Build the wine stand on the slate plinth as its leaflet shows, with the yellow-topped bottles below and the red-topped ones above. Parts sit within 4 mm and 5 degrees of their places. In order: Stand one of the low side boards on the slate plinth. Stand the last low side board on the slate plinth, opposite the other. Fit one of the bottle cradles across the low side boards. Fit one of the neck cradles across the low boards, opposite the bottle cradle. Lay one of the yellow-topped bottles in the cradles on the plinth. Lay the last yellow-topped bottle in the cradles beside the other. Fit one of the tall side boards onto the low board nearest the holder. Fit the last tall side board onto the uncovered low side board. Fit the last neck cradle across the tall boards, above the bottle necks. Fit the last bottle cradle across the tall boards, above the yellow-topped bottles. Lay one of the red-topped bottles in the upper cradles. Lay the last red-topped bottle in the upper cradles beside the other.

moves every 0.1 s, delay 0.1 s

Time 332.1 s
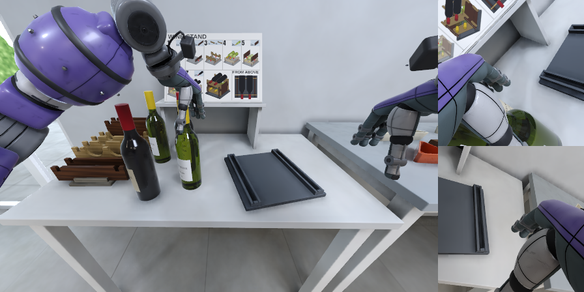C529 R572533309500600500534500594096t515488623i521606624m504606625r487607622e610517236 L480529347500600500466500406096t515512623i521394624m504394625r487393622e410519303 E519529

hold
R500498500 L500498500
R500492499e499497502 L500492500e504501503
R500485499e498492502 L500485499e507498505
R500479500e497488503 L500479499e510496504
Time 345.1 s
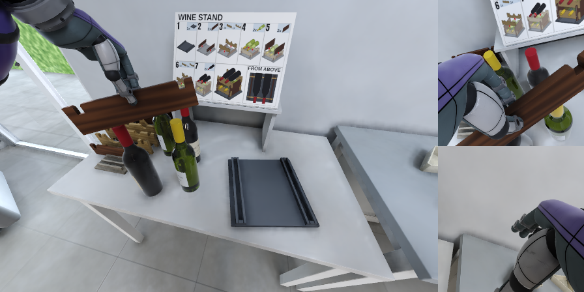C543 R608525304522592531553461576096t515488623i521606624m504606625r487607622e622523213 L456529324520597490515486402007t516465624i520443625m504444626r488445621e397529285 E500543

L547527483499488499500
L545530486499487499500
L544535489498485499500
L540536493498483500500
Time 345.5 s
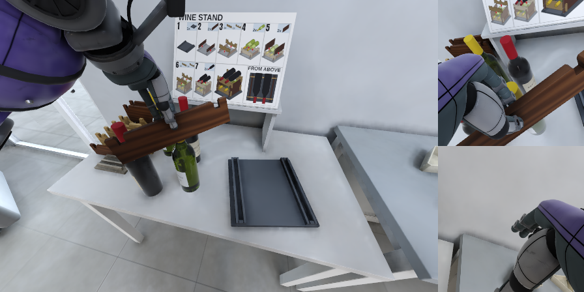C543 R608525304522592531553461576096t515488623i521606624m504606625r487607622e622523213 L476540316522597492531486406007t516465624i520443625m504444626r488445621e407526292 E500543

L536537498497481501500
L534537502497481501500
L528534505497481502500
L525533507497481503500
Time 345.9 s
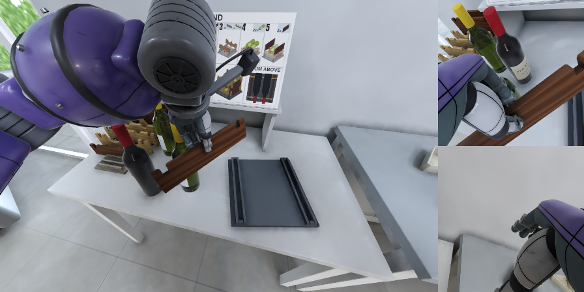C543 R608525304522592531553461576096t515488623i521606624m504606625r487607622e622523213 L491556315523597495554483417007t516465624i520443625m504444626r488445621e422525300 E500543

L523530509497481503500
L521529509497481504500
L519527509497481505500
L518526510497482505500
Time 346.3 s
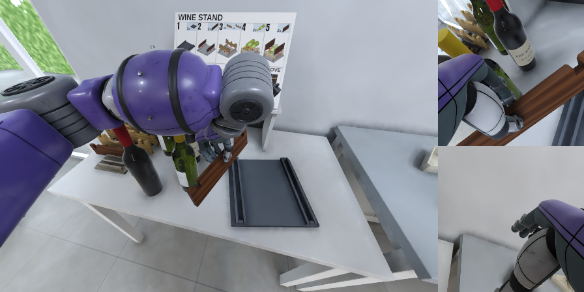C543 R608525304522592531553461576096t515488623i521606624m504606625r487607622e622523213 L501569318519598496575483436007t516465624i520443625m504444626r488445621e437526303 E500543

L517526510497482506500
L516526510498482506500
L516526510498482507500t498485495i500510496r499501499
L516527510498482507500
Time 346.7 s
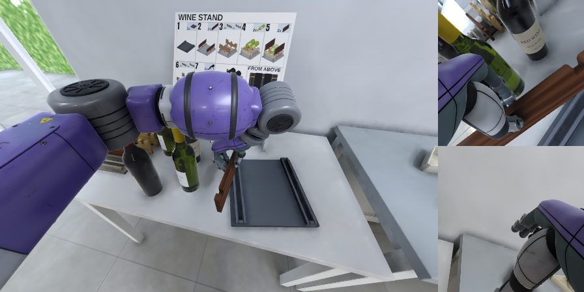C543 R608525304522592531553461576096t515488623i521606624m504606625r487607622e622523213 L508580322511599496590488459007t516465624i520443625m504444626r488445621e452528304 E500543

L516531510499483507500
L514535510499484506500
L510533507500488505500
L506527504500492503500
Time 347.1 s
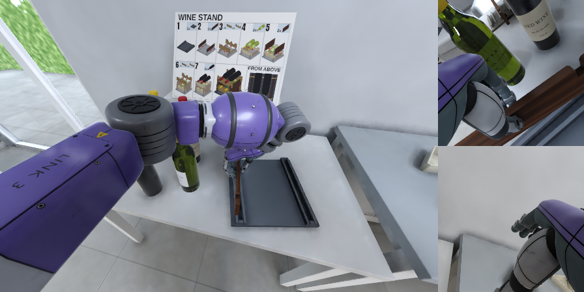C543 R608525304522592531553461576096t515488623i521606624m504606625r487607622e622523213 L514593326502600495598497483007t515466624i521444625m504444626r487445621e469534301 E500543

L502516502
hold
hold
hold
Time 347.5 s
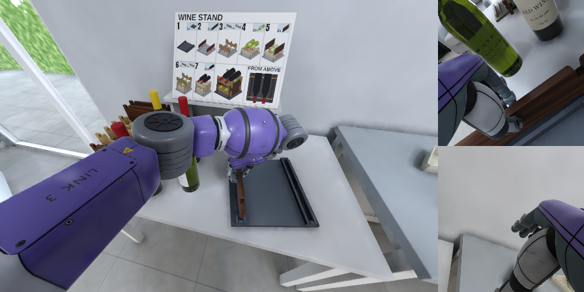C543 R608525304522592532553461576096t515488623i521606624m504606625r487607622e622523213 L515601327499600495599500490007t515466624i521444625m504444626r487445621e475539299 E500543

Lt502482494i500508497r501501500
L499500501501500499500
L499501502502499498500
L499504501
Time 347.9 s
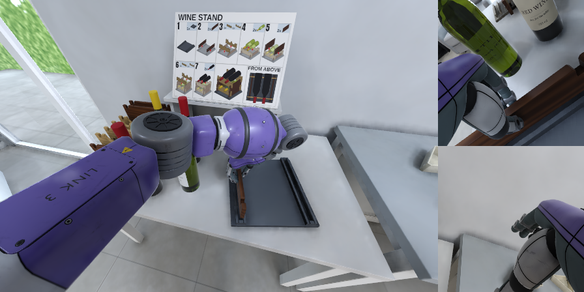C543 R608525304522592532553461576096t515488623i521606624m504606625r487607622e622523213 L515601328500600495599499490007t516465624i521443625m504444626r488445621e474539299 E500543

L500507500
L500509500
L500508501
L500506503
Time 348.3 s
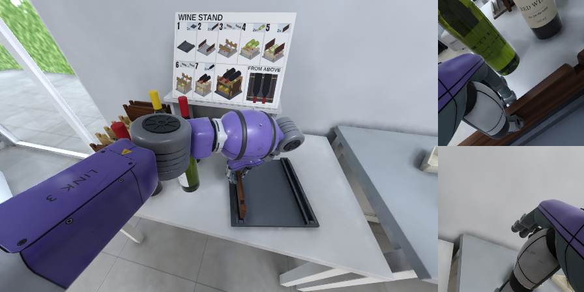C543 R608525304522592532553461576096t515488623i521606624m504606625r487607622e622523213 L515603328501600496600498491007t516465624i521443625m504444626r488445621e473540299 E500543

L500504504
L500504505501500500500
hold
L500506501502500500500
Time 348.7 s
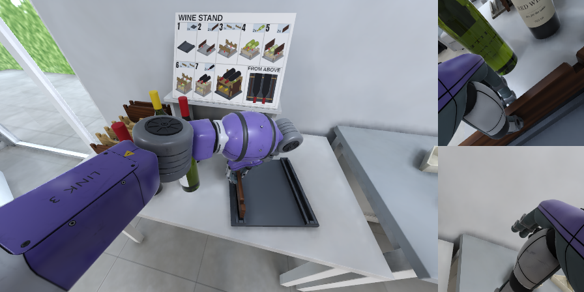C543 R608525304522592532553461576096t515488623i521606624m504606625r487607622e622523214 L515604329501600497600498490006t516465624i521443625m504444625r488445621e474541299 E500543

L499508498503500500500
L499510497503500500500
L500511496502500499500
L501509497
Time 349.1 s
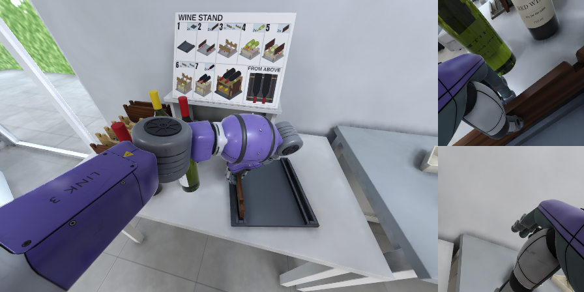C543 R608525304522592532553461576096t515488623i521606624m504606625r487607622e622523213 L515606329501600501600499490006t516465624i521443625m504444625r488445621e473541299 E500543

L500506498501500500500
hold
hold
L500500500
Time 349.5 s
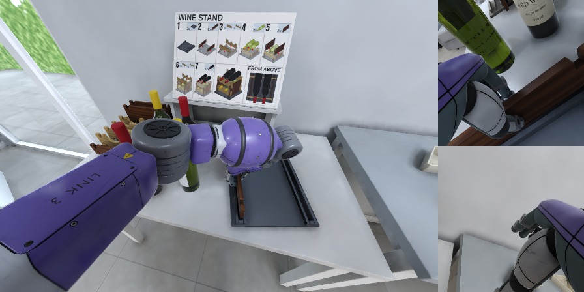C543 R608525304522592532553461576096t515488623i521606624m504606625r487607622e622523213 L515607329502600503600499490006t517465624i522443625m504444625r488445621e473542299 E500543

hold
hold
hold
L500500500
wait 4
Lt500491498i499504499m500503499
Lt500501500i500501500m500501500r500501500
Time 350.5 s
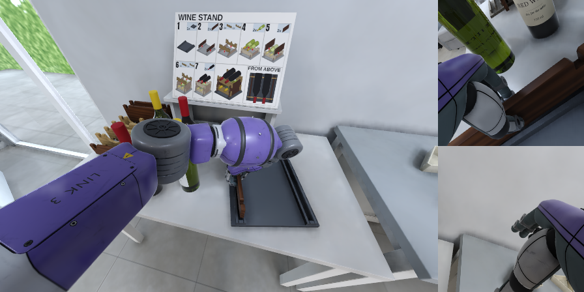C543 R608525304522592532553461576096t515488623i521606624m504606625r487607622e622523213 L515607329502600502600498490007t517465624i521443625m504444625r488445621e473542299 E500543

Li500499500m500499500r500499500
Lt500501500i500498500m500498500r500498500
Lt500501500i500497500m500497500r500496500
Lt500502500i500497500m500497500r500496500
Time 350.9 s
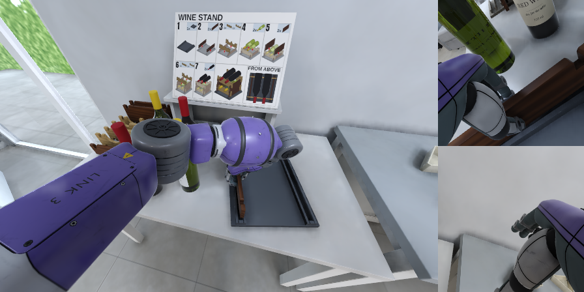C543 R608525304522592532553461576096t515488623i521606624m504606625r487607622e622523213 L515607329502600502600498490011t517468625i521441625m504442626r488444621e473542299 E500543

Lt499506500i500494500m500492500r500491500
Lt499504500
hold
Li500499500
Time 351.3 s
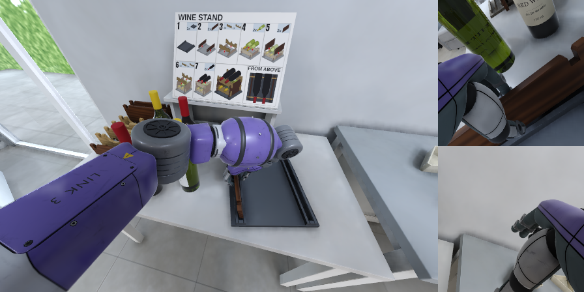C543 R608525304522592532553461576096t515488623i521606624m504606625r487607622e622523213 L515607329502600502600498490022t516472625i521435626m504435626r488435621e473542299 E500543

hold
Lr500499501
hold
hold
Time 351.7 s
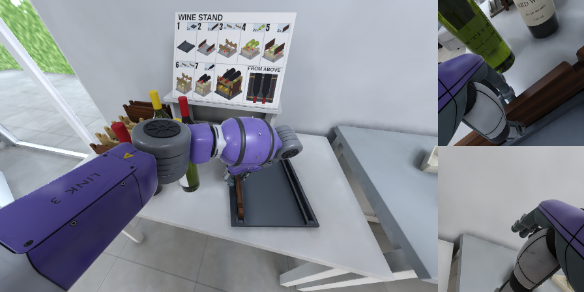C543 R608525304522592532553461576096t515488623i521606624m504606625r487607622e622523213 L515607329502600502600498490023t516473625i521434625m504434626r488433622e473542299 E500543

hold
L503502498501495505500t499493500i500505500m500506500r500506500
L506503497502492510500
L506503497502493509500t500493500i500506500m500506500r500506499
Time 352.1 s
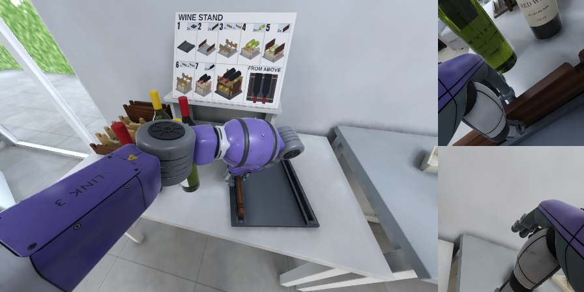C543 R608525304522592532553461576096t515488623i521606624m504606625r487607622e623523213 L516608328497600503600503495017t515469625i521437626m504437626r488436622e475543298 E500543

Lt500494500i500506500m500506500r500506499
L500500500t500494500i500506500m500507500r500505500
Lt500497499i500502500m500502499r500503500
Lt501489496i499503498m501502498r500501500
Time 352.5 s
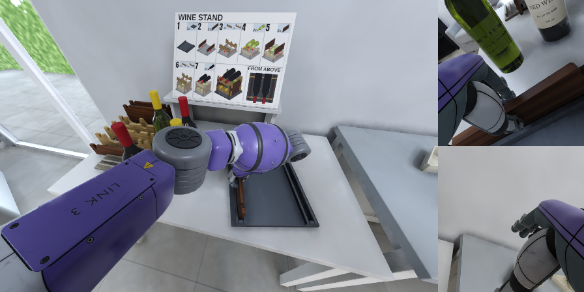C543 R608525304522592532553461576096t515488623i521606624m504606625r487607622e623523213 L516608328491600505600509499009t515466626i521442626m504442627r488442622e482544295 E500543

Lt502482493i499506497m501504497r500502499
L500499500t502480492i499509496m500506497r500503499
L499491500
L499481500500500499500t502482493m500506497
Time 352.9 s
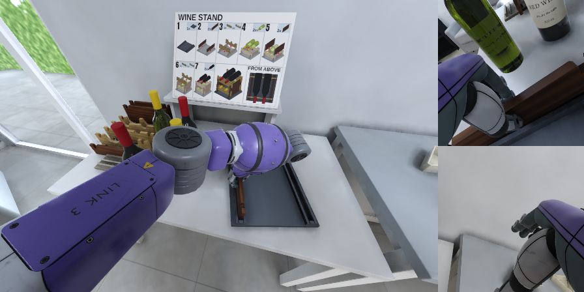C543 R608525304522592532553461576096t515488623i521606624m504606625r487607622e622523213 L516608328492600504600509499007t515464624i521442625m504442626r487442622e481544295 E500543

L498469500500501498500
L497459500499502497500r501504498
L495459500497504496500
L495467500495505495500
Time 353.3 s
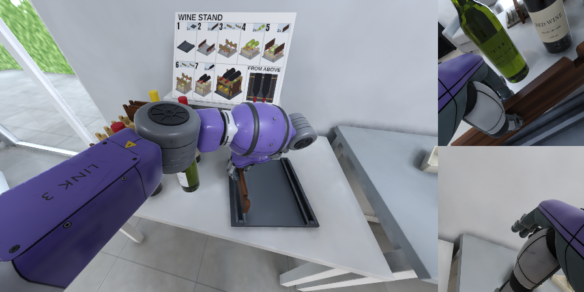C543 R608525304522592532553461576096t515488623i521606624m504606625r487607622e622523213 L516594328495600504600505496007t516463624i521441625m504442625r488444621e477534299 E500543

L496483500494504496500t500483494i500511496r500501500
L499500500495503497500
L501519500496502499500
L502530501497502500500
